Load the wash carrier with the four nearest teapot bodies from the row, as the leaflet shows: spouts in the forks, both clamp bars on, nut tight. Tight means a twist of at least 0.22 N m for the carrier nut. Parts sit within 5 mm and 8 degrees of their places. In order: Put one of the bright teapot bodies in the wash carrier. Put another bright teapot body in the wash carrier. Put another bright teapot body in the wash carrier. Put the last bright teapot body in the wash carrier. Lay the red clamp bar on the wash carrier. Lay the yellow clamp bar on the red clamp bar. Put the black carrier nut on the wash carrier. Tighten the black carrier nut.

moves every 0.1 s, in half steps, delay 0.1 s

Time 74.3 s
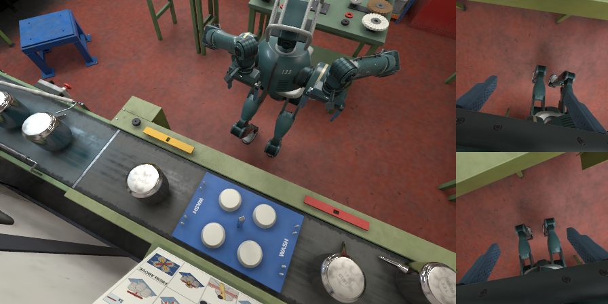C564 R517684408500600500414500552110e485663467 L589681383500600499414500552110e650653419

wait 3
Re496496501 L500502500e504494499
R500502500 Le507490497
hold
Re490490500 Le507488497
Re487484502 Le509482498
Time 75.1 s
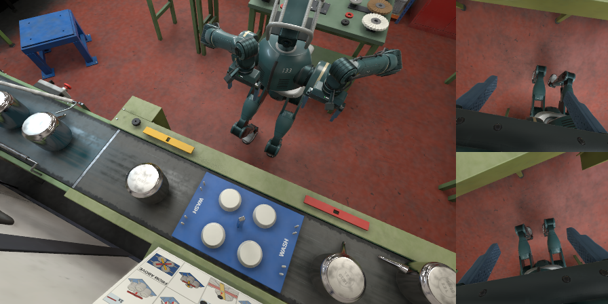C564 R517684408500600500414500551110e483661467 L589682383500600499414500552110e651651418

Re485480501 Le511478496
Re485482501 Le511480496
Re484480499 Le511478494
Re484480499 Le511476494
Re484478501 Le511474494
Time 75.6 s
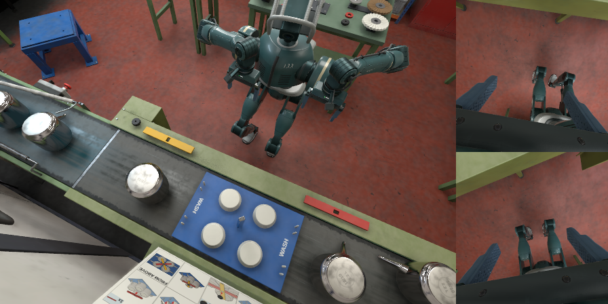C564 R517684408500600500414500551110e480657468 L589682383500600499414500552110e653646418

Re484476501 L500502500e509472494
Re484474499 Le510470492
Re484474499 Le510468492
Re486474499 Le510468492
Re486474499 Le508468491
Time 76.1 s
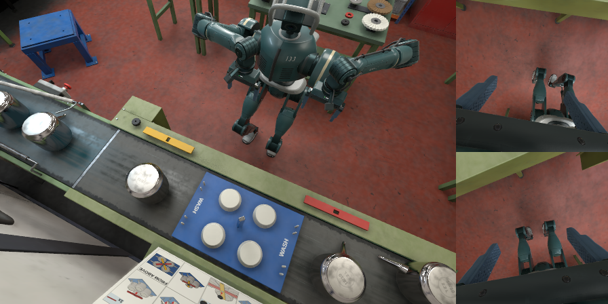C564 R517684408500600500414500551110e476650468 L589682383500600499414500552110e656639416

Re486474499 Le508468491
Re486474497 Le506468491
Re488474498 L500500500e506468491
Re488474498 Le506468491
Re489474496 Le504468489
